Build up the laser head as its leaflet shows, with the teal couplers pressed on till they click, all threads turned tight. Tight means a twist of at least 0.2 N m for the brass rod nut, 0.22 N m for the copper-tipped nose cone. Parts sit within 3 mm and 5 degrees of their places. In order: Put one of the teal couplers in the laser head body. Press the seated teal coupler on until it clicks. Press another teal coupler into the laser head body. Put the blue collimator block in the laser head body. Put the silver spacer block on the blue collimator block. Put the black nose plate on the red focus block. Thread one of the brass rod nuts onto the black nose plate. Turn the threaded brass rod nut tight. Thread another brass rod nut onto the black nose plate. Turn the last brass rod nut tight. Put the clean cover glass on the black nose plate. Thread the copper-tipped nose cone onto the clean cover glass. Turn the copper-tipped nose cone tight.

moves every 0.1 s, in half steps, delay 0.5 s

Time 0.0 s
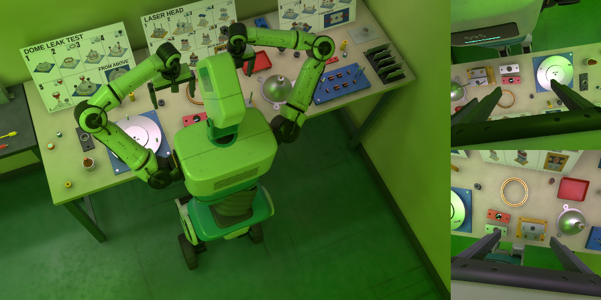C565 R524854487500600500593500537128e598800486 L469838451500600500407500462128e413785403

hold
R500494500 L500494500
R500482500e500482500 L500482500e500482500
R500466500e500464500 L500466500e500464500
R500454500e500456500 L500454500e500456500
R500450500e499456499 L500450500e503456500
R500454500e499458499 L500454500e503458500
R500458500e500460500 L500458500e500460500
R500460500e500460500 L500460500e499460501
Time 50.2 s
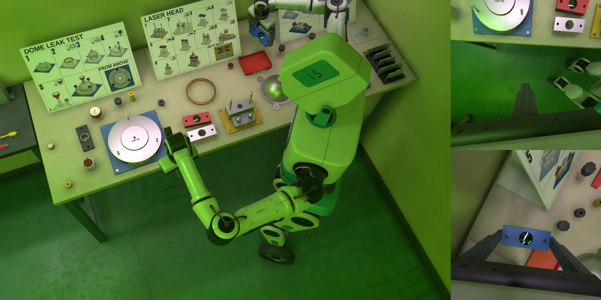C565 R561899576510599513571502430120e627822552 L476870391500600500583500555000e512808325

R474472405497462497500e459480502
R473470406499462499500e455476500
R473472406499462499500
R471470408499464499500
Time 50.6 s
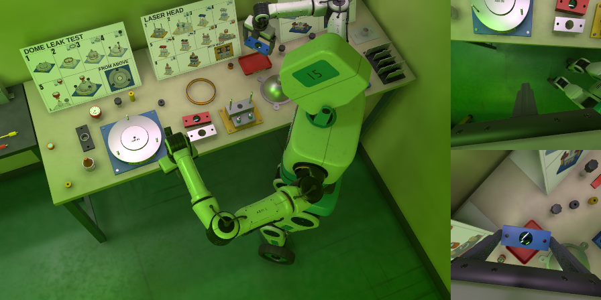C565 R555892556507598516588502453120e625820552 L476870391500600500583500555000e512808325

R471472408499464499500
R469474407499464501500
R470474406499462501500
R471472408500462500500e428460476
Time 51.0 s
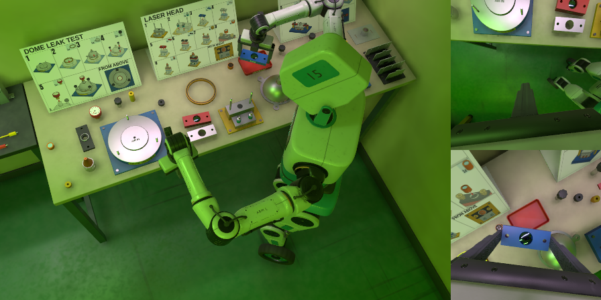C565 R549886535503598517598501480120e615814552 L476870391500600500583500555000e512808325

R471472410500464500500e428458470
R472474415500468500500e432464469
R480482435499476499500e449478476
R487488458497484500500e471486483
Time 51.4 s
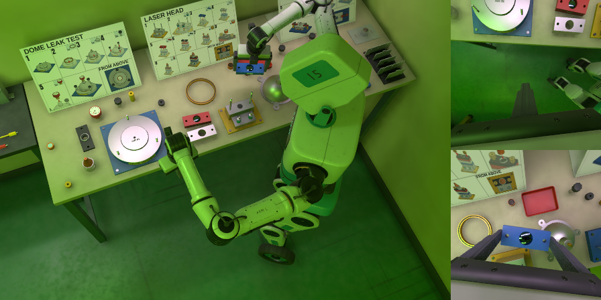C565 R542880512498598517599500511120e600808550 L476870391500600500583500555000e512808325

R493494480499492501500
R498496494
hold
hold
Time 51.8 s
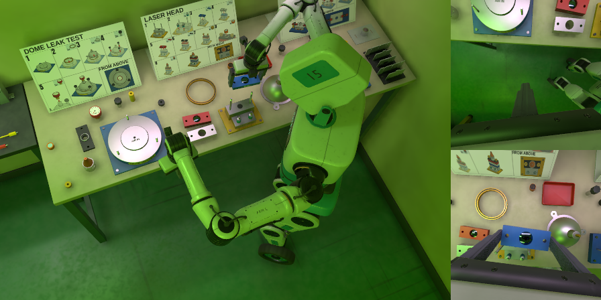C565 R537875496494598517594500533120e586800543 L476870391500600500583500555000e512808325

hold
hold
R498504486
R496508471
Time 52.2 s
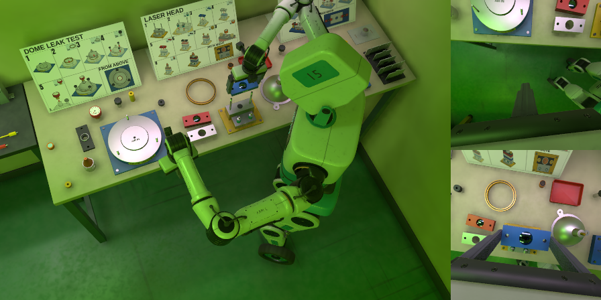C565 R536874492493599516593500538120e584799542 L476870391500600500583500555000e512808325

R496510469
R497510473
R498512483
R498512494
R500514500
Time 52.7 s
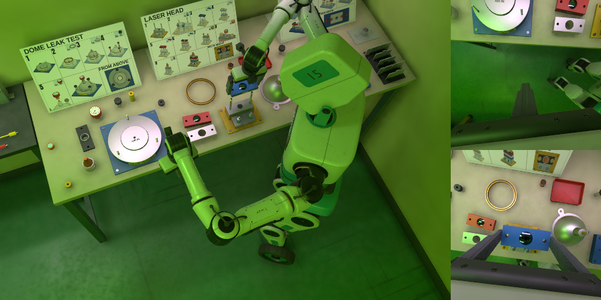C565 R536875489493598516593500538120e581799540 L476870391500600500583500555000e512808325

R500514500
R501514501
R500512500
R500508500
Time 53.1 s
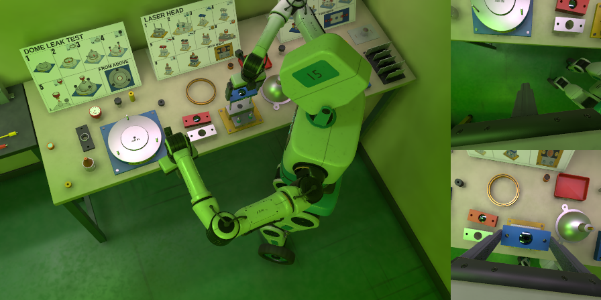C565 R535878485493598516593500538120e577799538 L476870391500600500583500555000e512808325

R500502500
hold
hold
R500504500500502500500
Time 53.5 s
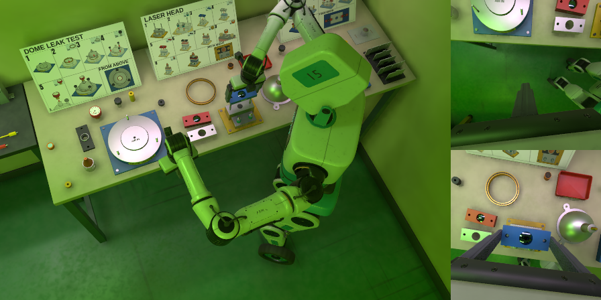C565 R535881485493599516593500538120e577801538 L476870391500600500583500555000e512808325

R500512500
R500526500
R501540501
R501562501e482520495
R501578501
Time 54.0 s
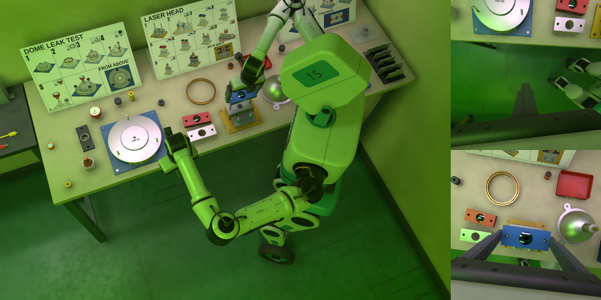C565 R535882485493599516593500537120e576801538 L476870391500600500583500555000e512808325

R501570501
R501542501
R500526500
R500516500500500500510
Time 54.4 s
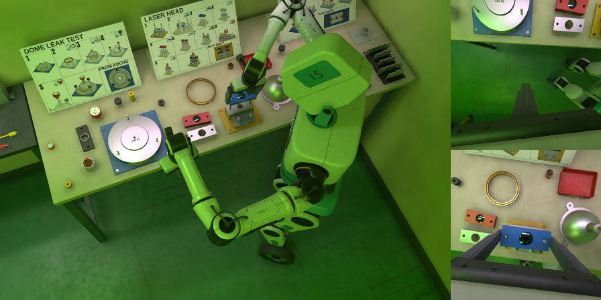C565 R535891485492598516593502537120e576803539 L476870391500600500583500555000e512808325

R500510500
R500506500
hold
hold
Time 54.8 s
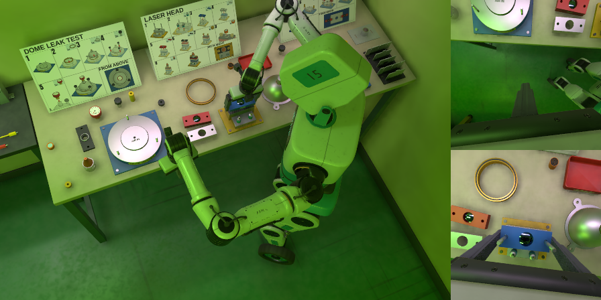C565 R535900485493598516593500537120e572809538 L476870391500600500583500555000e512808325

hold
hold
hold
R500482500
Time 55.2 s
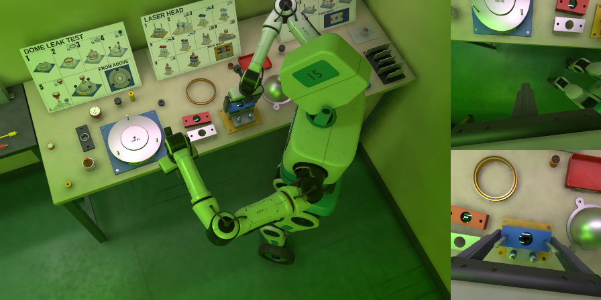C565 R535901485493598516593500537128e571810538 L476870391500600500583500555000e512808325

R500460500
R500434500
R500414500
R493404495499494499500e520454498
R482406489499482499460e510456491
R460428474497460497460e490470482
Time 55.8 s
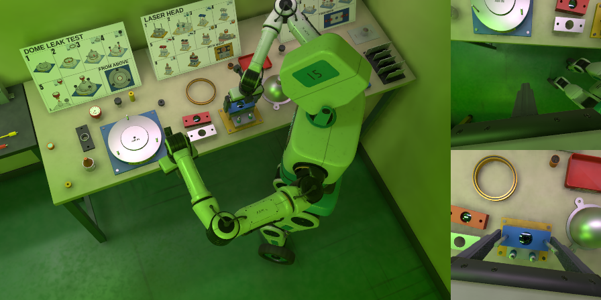C565 R535898485494599516593500537128e573808538 L476870391500600500583500555000e512808325

R440458457495436494460e466492474
R428496449495424494460e451510469
R425524446495420494460e443524465
R425538446495418494471e440534462
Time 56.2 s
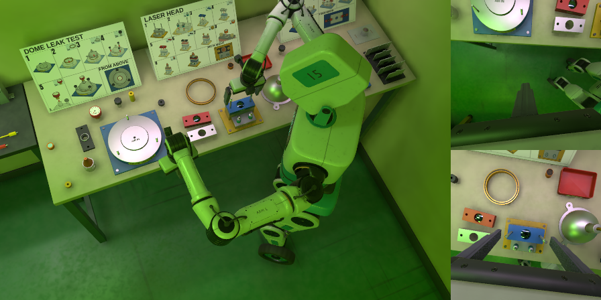C565 R534879485493599515592500540128e577799538 L476870391500600500583500555000e512808325

R425542446496418493500e438536454
R427546447498420491500e438536445
R428552449499422493500
R436564455500428494500
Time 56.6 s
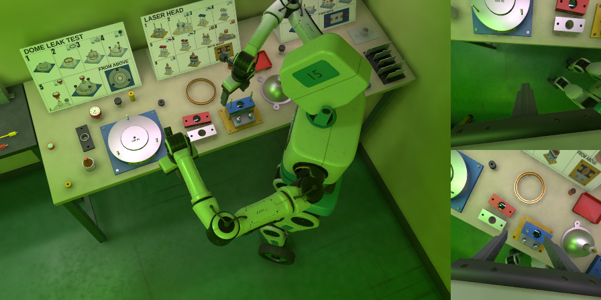C565 R521873475492599508562499578088e567800531 L476870391500600500583500555000e512808325

R447576464500440497500
R463588477500460497500
R478588487500476500500
R490570495
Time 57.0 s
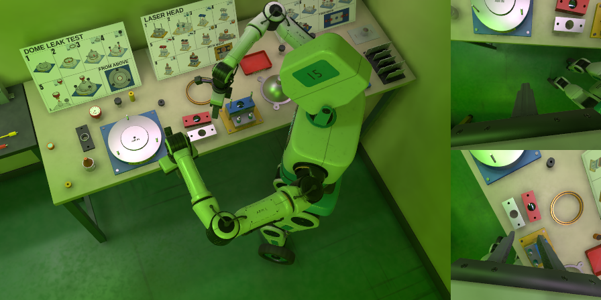C565 R505882463497600501506499600059e553808519 L476870391500600500583500555000e512808325

R497548500
R500524500501500501500
hold
hold
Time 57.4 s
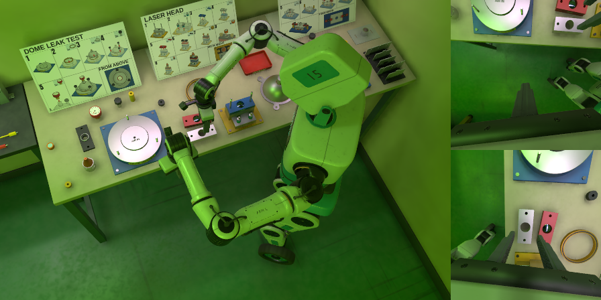C565 R495899456501600500468500595059e546819509 L476870391500600500583500555000e512808325

hold
R499512501499500501500
R500524500
R500532500
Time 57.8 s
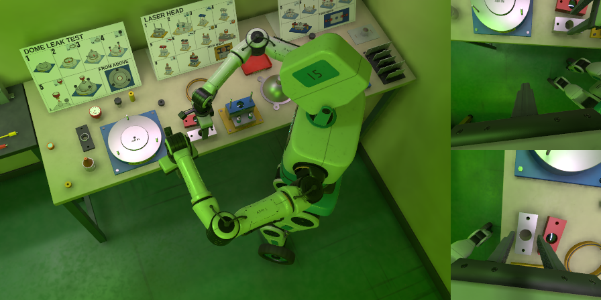C565 R495907456500600501465500594059e545823508 L476870391500600500583500555000e512808325

R499532499
R500528500
R500520500
R500510500
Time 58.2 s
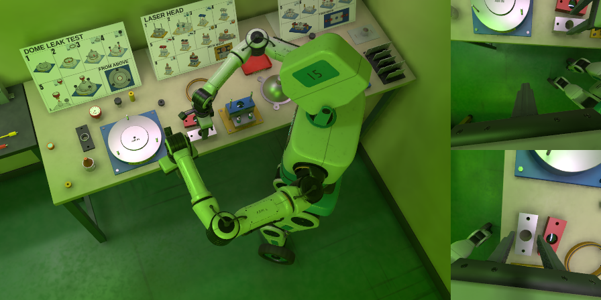C565 R495909456500600500465500594059e545824509 L476870391500600500583500555000e512808325

hold
hold
R500500500500500500478
hold
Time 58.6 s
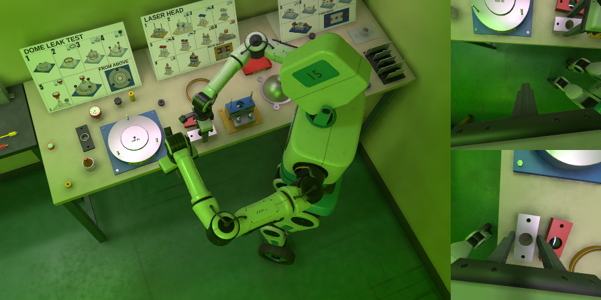C565 R495916456500600500465500594059e545827508 L476870391500600500583500555000e512808325

hold
hold
hold
hold
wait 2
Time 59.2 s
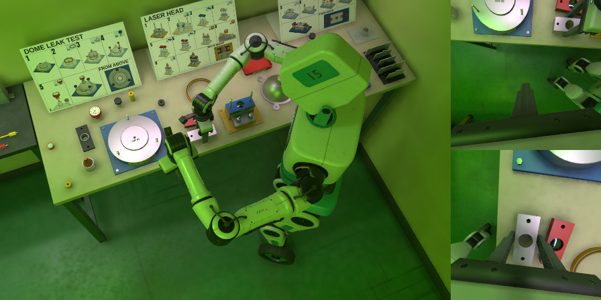C565 R495916456500600500465500594056e545828508 L476870391500600500583500555000e512808325

R500480500
R500456500
R499424499
R500400500e506446510
R500390500e508436506
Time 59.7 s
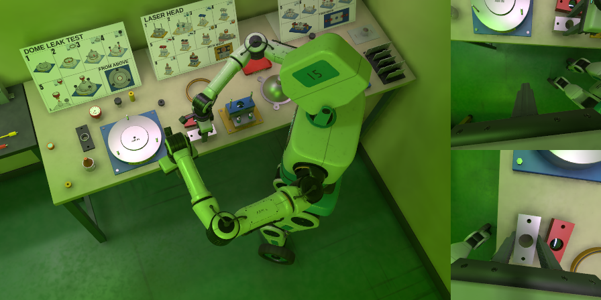C565 R495916456500600500465500594050e545828508 L476870391500600500583500555000e512808325

R505390503
R522396513
R537404526500498500500
R560430540
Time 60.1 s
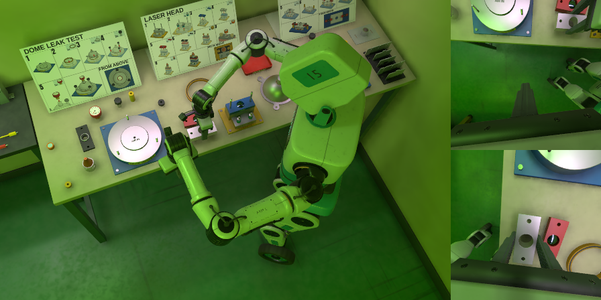C565 R495905456500600500465500594050e546820509 L476870391500600500583500555000e512808325

R576456553
R586480560499498499500
R588494563
R589502560500498497500e573500567
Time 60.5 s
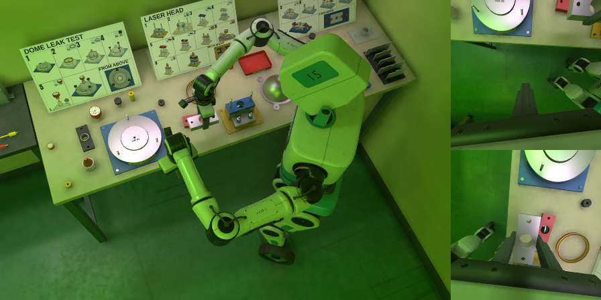C565 R498882458499600500465500594050e550808514 L476870391500600500583500555000e512808325

R582502556e573498558
R563502543
R542502529
R520500514
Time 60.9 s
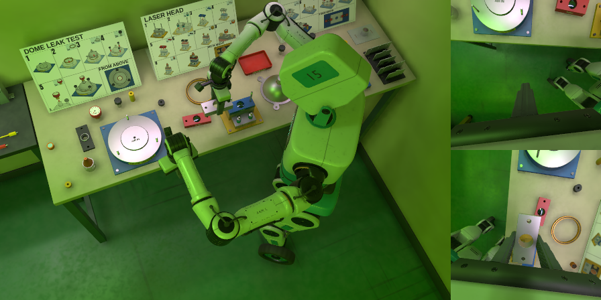C565 R517873471499600499463500593050e564805531 L476870391500600500583500555000e512808325

hold
hold
hold
R509504508
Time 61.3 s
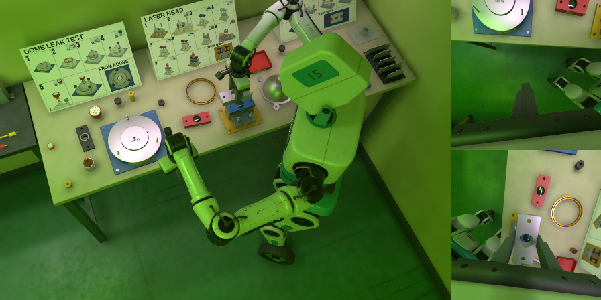C565 R530874481499600499463500593050e577806540 L476870391500600500583500555000e512808325

R519510515
R520512517500498500500
R518510514
R509510508
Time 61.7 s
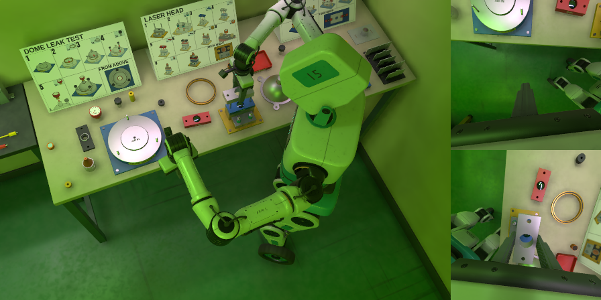C565 R531874481500600500463500593050e578806541 L476870391500600500583500555000e512808325

R504512502
R500514500
R500514500
R500514500
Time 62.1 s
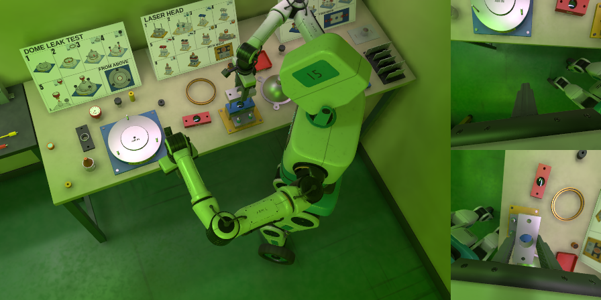C565 R535876484500600500462500593050e582808544 L476870391500600500583500555000e512808325

R500512500
hold
hold
hold
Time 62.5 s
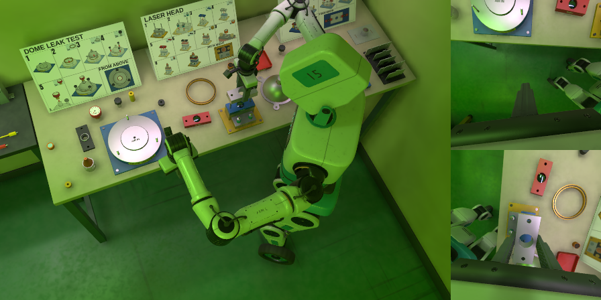C565 R535880485500600500462500592050e582809544 L476870391500600500583500555000e512808325

R500504500
R500512500501502501500
R501528499
R501542499
